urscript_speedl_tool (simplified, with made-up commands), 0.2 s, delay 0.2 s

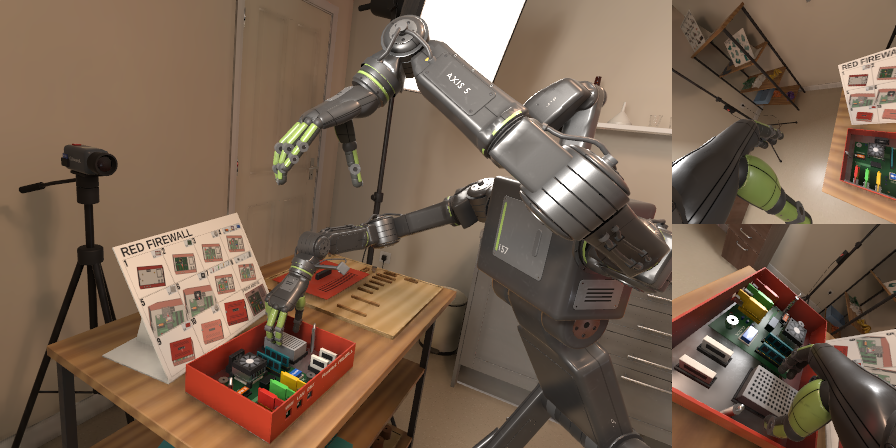R -64 512 889, 0 100 1, -53 1 -85, 58, tips 15 10 125, 24 83 126, 6 83 126, -10 41 63, -22 40 58. L -14 90 617, 0 100 0, 97 0 23, 96, tips 15 12 123, 21 -106 124, 4 -106 125, -13 -107 122, -28 -104 102. Base. Camera 568, 3 25 97, 99 -11 0

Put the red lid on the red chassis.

right: speedl(in_tool([0.000, -0.002, -0.075, 0.00, 0.00, 0.00]), a=5)
right: rq_move(101)
right: set_thumb([0.000, 0.000, 0.000])
right: set_index([0.000, 0.000, 0.000])
right: set_middle([0.000, 0.000, 0.000])
right: set_ring([0.000, 0.000, 0.006])
right: set_little([0.005, -0.002, 0.006])
left: speedl(in_tool([0.000, 0.000, 0.000, 0.00, 0.00, 0.00]), a=5)
left: rq_move(0)
left: set_thumb([0.000, 0.000, 0.000])
left: set_index([0.000, 0.000, 0.000])
left: set_middle([0.000, 0.000, 0.000])
left: set_ring([0.000, 0.000, 0.000])
left: set_little([0.000, 0.000, 0.000])
set_base([0.000, 0.000, 0.00])
